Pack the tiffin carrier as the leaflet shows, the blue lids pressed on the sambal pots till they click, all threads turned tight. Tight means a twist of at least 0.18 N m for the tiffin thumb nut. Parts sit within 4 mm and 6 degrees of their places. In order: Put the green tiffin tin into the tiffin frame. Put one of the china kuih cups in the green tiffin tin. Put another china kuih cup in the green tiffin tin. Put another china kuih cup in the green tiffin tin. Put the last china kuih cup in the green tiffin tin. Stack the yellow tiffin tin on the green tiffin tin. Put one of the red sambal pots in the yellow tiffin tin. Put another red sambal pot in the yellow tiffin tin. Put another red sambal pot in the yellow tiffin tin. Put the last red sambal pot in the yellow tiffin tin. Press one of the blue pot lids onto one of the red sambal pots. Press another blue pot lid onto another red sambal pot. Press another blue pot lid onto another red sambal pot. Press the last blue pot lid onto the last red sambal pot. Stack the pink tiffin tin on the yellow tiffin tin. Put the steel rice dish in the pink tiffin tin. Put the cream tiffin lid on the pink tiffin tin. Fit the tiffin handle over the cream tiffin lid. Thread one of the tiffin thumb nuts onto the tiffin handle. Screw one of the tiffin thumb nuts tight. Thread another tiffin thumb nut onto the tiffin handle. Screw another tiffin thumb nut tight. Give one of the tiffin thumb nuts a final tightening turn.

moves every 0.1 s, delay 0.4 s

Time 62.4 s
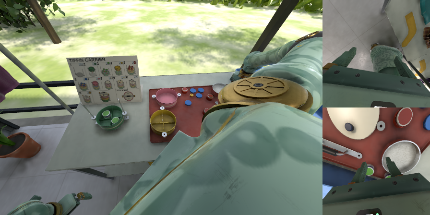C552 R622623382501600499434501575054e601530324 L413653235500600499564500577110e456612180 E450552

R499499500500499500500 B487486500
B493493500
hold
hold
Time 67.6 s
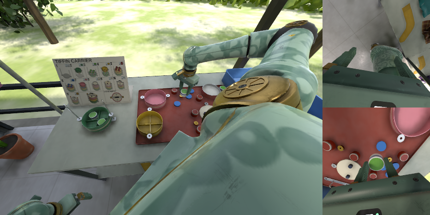C552 R533610367501600499433501574044e592529335 L413653235500600499564500577110e458612181 E450552

R448483490e457518518
R448482488
R449480488
R450478488
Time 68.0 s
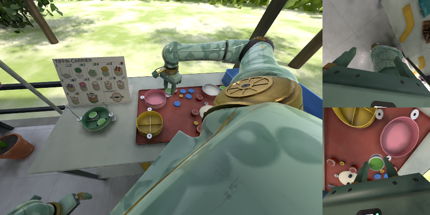C552 R510604363500600499433501574044e579540344 L413653235500600499564500577110e457612181 E450552

R451476487
R452475487
R453475487
R452475487
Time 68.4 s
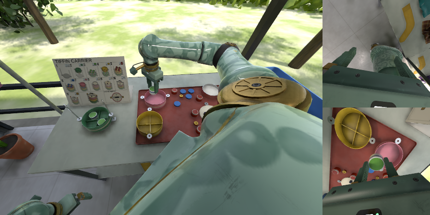C552 R487597359500600499433501574044e559547351 L413653235500600499564500577110e457612181 E450552

R452477487500501501500
R455481487
R463490490
R471500492
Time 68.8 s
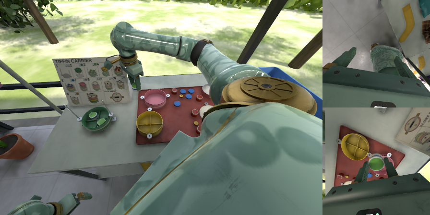C552 R466586354501600499433501574044e538544354 L413653235500600499564500577110e458612181 E450552

R480510495
R487515497
R494510499
hold
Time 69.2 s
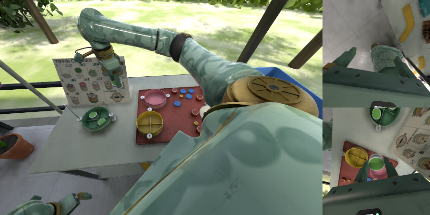C552 R447579349501600499434501575044e518539351 L413654235500600499564500577110e458612181 E450552

R501500500
hold
hold
B503503500
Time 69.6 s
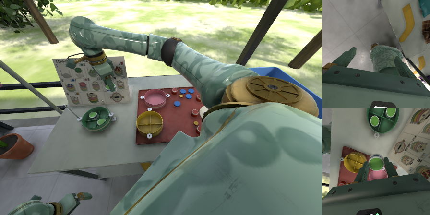C552 R441583347500600499434501575044e512542349 L413653235500600499564500577110e458612181 E450552

B508508500
B514514500
B519519501
B522522501
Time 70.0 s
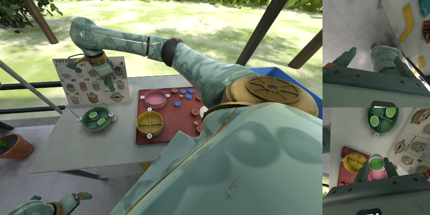C552 R441584347500600499434501575044e512542349 L413653235500600499564500577110e458612181 E450552

B524523501
B525524500
B524523500
B521521501
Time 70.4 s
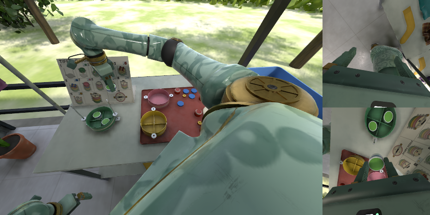C552 R441583347500600499434501575044e512542349 L413653235500600499564500577110e457612180 E450552

B518517501
B513512500
B507507500
hold
